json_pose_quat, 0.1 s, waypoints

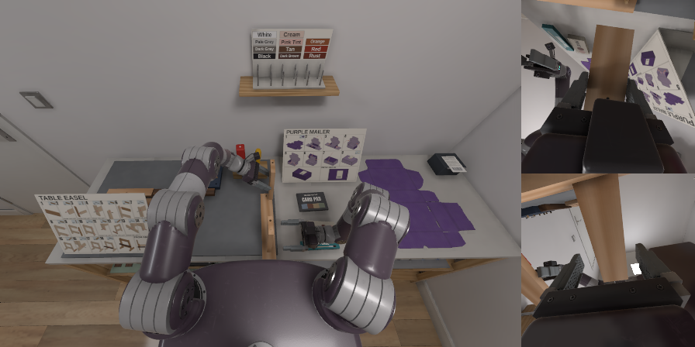R 301 -107 141, 1 100 0, -100 1 1, 94. L 538 -49 188, -9 -78 -61, 99 -11 0, 70. Base. Head -1 53. Camera 18 -3 937, 60 -1 -80, -2 -100 0
{"right": {"position": [0.301, -0.107, 0.141], "rotation": [0.499, -0.497, 0.505, 0.500], "gripper": 0.094}, "left": {"position": [0.538, -0.049, 0.188], "rotation": [0.293, 0.671, 0.597, -0.328], "gripper": 0.070}, "base": [0.000, 0.000, 0.000], "head": [-0.022, 0.925]}

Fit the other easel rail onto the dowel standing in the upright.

{"right": {"rotation": [0.501, -0.497, 0.502, 0.499]}, "left": {"rotation": [0.294, 0.671, 0.597, -0.328], "gripper": 0.060}, "head": [-0.014, 0.923]}
